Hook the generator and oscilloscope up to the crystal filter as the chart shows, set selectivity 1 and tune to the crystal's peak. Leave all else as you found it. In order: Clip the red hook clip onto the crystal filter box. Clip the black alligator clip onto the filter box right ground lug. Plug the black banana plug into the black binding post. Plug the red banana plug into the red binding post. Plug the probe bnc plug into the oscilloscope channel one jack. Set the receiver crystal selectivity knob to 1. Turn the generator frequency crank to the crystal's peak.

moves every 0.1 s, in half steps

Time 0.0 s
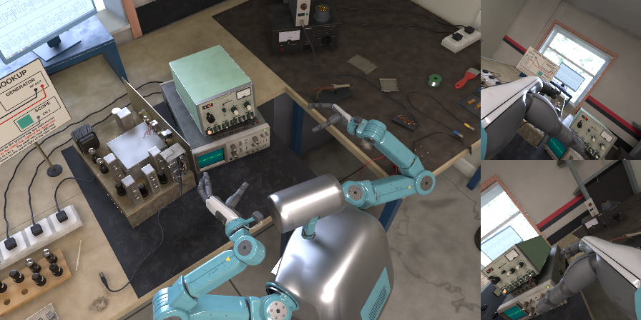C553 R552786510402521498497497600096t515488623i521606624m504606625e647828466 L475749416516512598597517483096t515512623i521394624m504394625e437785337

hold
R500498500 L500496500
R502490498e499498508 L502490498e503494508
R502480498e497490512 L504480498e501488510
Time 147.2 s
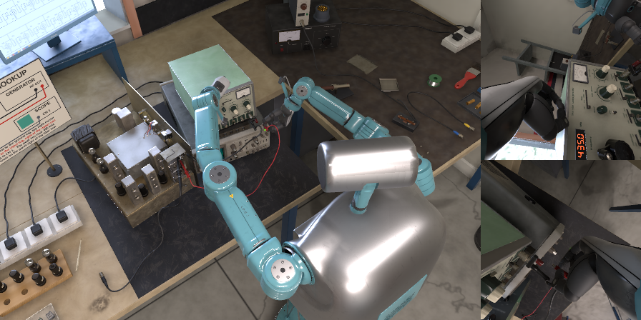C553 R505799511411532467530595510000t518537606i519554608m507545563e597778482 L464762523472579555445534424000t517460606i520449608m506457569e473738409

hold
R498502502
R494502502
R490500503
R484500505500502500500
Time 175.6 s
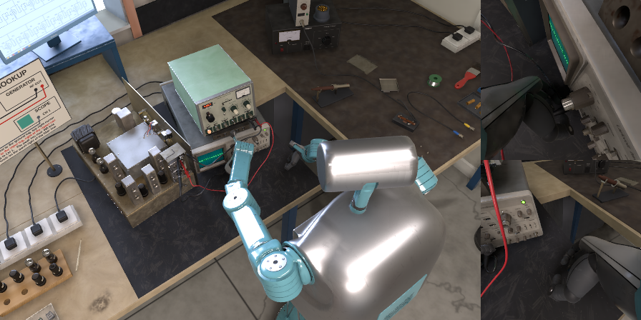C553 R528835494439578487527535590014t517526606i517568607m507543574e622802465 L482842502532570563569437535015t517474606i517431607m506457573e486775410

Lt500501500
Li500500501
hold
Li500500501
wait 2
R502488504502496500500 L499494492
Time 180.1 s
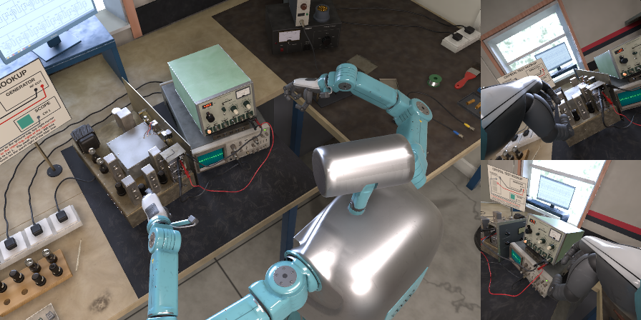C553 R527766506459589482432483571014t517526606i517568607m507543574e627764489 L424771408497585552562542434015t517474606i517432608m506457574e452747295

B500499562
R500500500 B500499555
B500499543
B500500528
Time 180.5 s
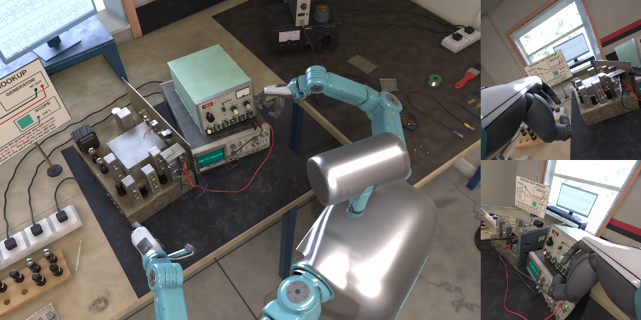C553 R505766498462589475421483558014t517526606i517568607m507543574e606764498 L420771383489585551573542446015t517474606i517432608m506457574e467747276

B500500512
hold
hold
hold
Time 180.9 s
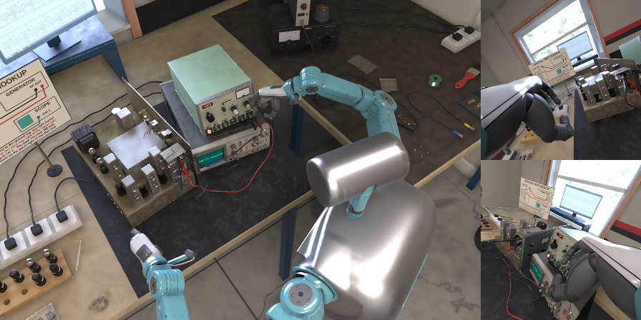C553 R502766497463589474419483557014t517526606i517568607m507543574e604764499 L420771380488585551574542447015t517474606i517432608m506457574e469747274

hold
hold
R480506496504504504500t499496501i499504500 L501502508500502500500
R457512489509508507500 L499504518500506500500
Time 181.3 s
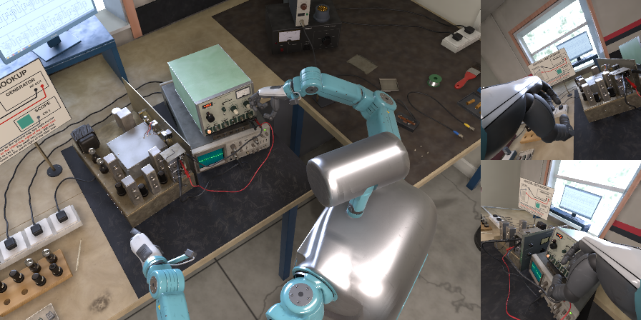C553 R501766496462589476420481557016t517525606i517569608m507544574e603764499 L420771380488585551573542447015t517474606i517432608m506457574e469747275

R432518479515510511500 L498508526500510500500
R414522475519514513500i500501500 L499510532500512500500
R405524471519516515500 L499510536500512500500
R403524472521516516500 L499510538500512500500
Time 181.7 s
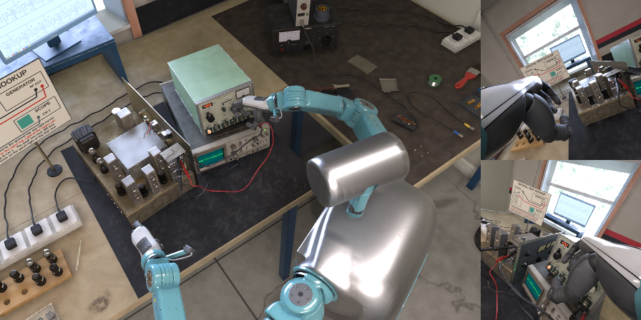C553 R484770492453587490428468561020t516522607i517572608m507544574e587772497 L420772387492585552569542441015t517474606i517432608m506457574e465748279

R403524472521518516500 L499510536500512500500
R403526472521518516500 L501510536500512500500
R404528474521516516500 L501510536500512500500
R408532477519514517500 L499510538500512500500
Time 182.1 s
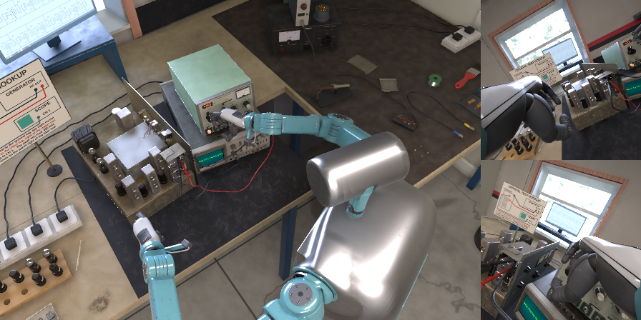C553 R463775487443581510440450563020t516522607i517572608m507544574e568781489 L420775395497585552563542435015t517474606i517432608m506457574e460750285

R415540485515512513500 L499510538500512500500
R423550496511510509500e449520458 L499510536500514500500
R434560507 L499508536500514502500
R445562514 L501508536502512502500
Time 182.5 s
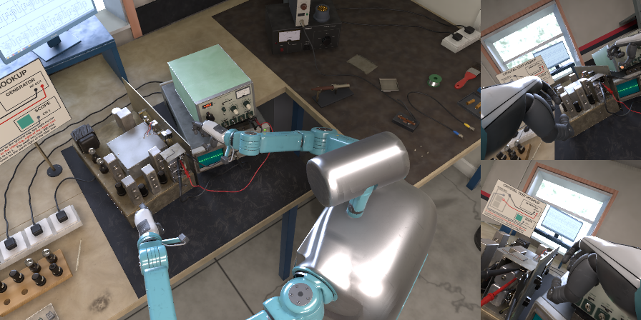C553 R446785486438576520448442562020t516522607i517572608m507544574e556785480 L420777403502585552556542429015t517474606i517432608m506457574e456751292

R457554513502500500500 L500508530500510500500
R471538510 L500506522500506500500
R485522507
hold
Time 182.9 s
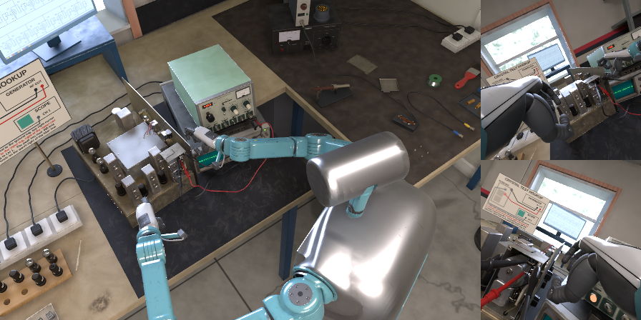C553 R439793488439576521448441562020t516522607i517572608m507544574e552787476 L420778408504585552553542426015t517474606i517432608m506457574e454752296

L500500500
hold
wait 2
R502500502
hold
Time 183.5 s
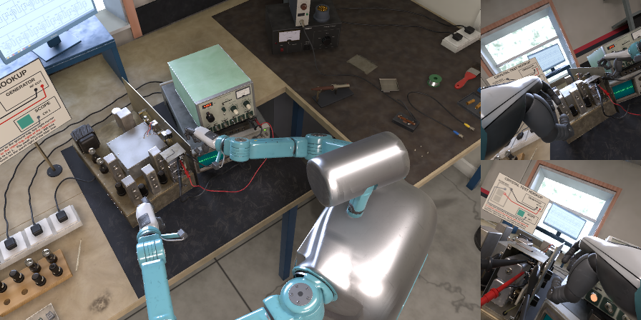C553 R439793488438576521448441562020t516522607i517572608m507544574e552787476 L420778408504585552553542426015t517474606i517432608m506457574e454752297

R500500502
hold
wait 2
R494506502
R488516505
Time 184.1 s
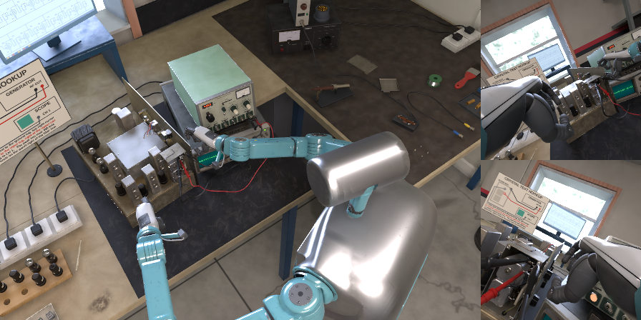C553 R439794489438576521448441562020t516522607i517572608m507544574e552787476 L420778408504585552553542427015t517474606i517432608m506457574e454752296

R481526508
R477530508
R479526508
R484518505
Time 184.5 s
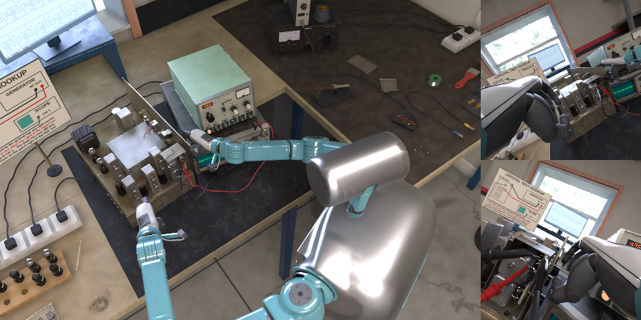C553 R435799490439576521448441562020t516522607i517572608m507544574e549787473 L420778408504585552553542427015t517474606i517432608m506457574e454752296

R492510505
hold
hold
hold
Rt501505500i500495500
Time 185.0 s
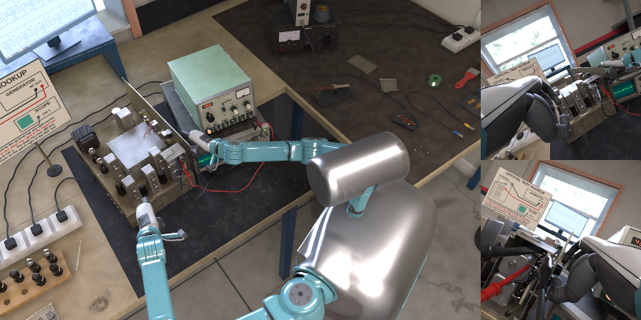C553 R433801491438576521448441562020t516522607i517572608m507544574e548787472 L420778408504585552553542427015t517474606i517432608m506457574e454752296

hold
Ri501495500
Ri500495500
Rt500497499i501495500
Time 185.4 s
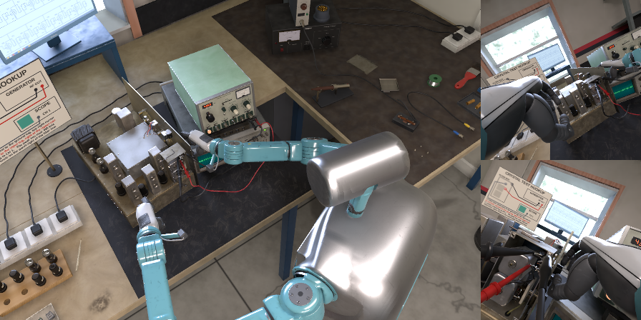C553 R433801491438576521448441562012t517527607i517565608m507544574e548787472 L420778408504585552553542427015t517474606i517432608m506457574e454752296

Ri501495500
Ri501495500
Ri501495500
Ri500495500
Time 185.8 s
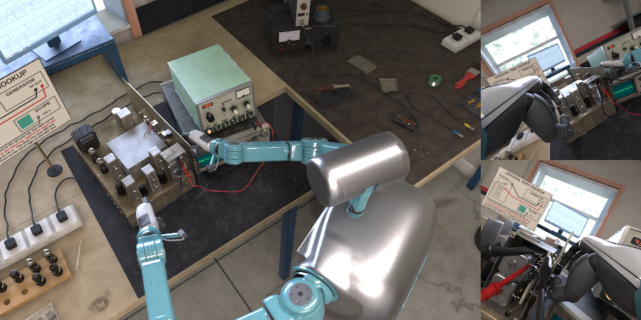C553 R433801491438576521448441562012t517524606i519558608m507544574e549787472 L420778408504585552553542427015t517474606i517432608m506457574e454752296

Ri500495500
Rt500501500i500499499
Rt500503500i501498498m500500498
Rt500506499i501495497m500500497
Rt500506499i501494497m500500497
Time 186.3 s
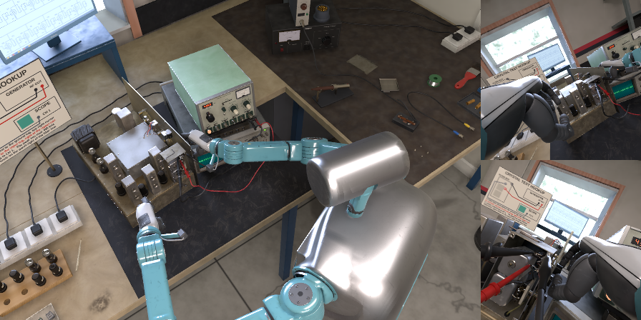C553 R433801491439576521448441562009t517526606i519557607m507544572e548787472 L420778408504585552553542427015t517474606i517432608m506457574e454752296

Rt501506498i501493497m500500497
Rt500506498i501492497m500500497
Rt500505498m500500497
Ri502491496m500500497
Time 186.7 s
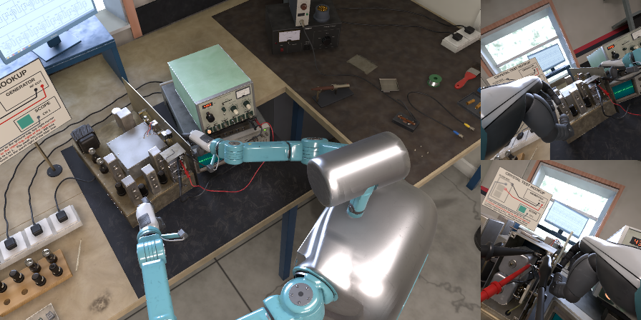C553 R434801491438576521448441562006t517530607i518558609m507544568e549788472 L421778408504585552553542427015t517474606i517432608m506457574e454752296

Rm500500497
hold
Rm500500497
R496500500494500496500
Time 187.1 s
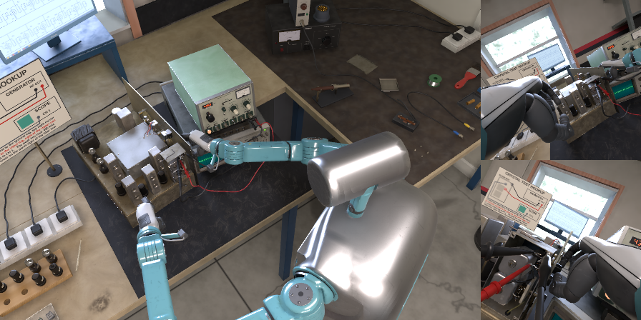C553 R434801491439576520448442562006t518530607i519558609m507544565e549788472 L421778408504585552553542427015t517474606i517432608m506457574e454752296

R496500502485500489500
R496500502478500482500m500501499
R496500502476500480500e481464510
R496500502476500480500
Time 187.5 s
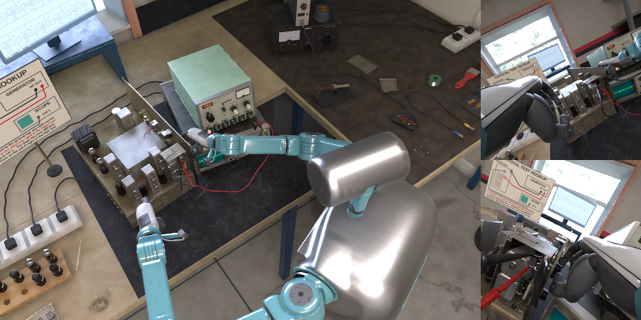C553 R434801490448585508442458570006t517530607i519558609m507545563e546783474 L421778408504585552553542427015t517474606i517432608m506457574e454752296

R496500502476500480500
R496500500476500480500
R496500500476500480500
R496500500476500480500
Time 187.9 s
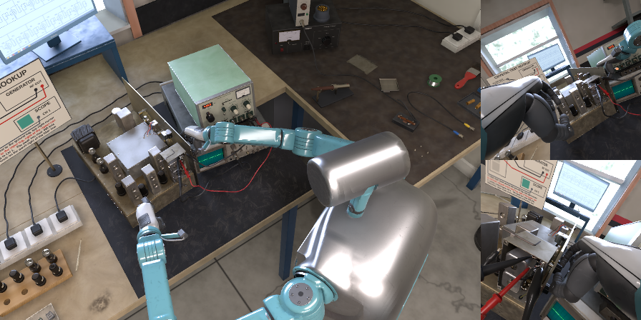C553 R434801490461592493437480575006t517530607i519558609m507545563e541776474 L421778408504585552553542427015t517474606i517432608m506457574e454752296

R498500500476500480500
R498500500483500485500
R498500500491500493500
hold
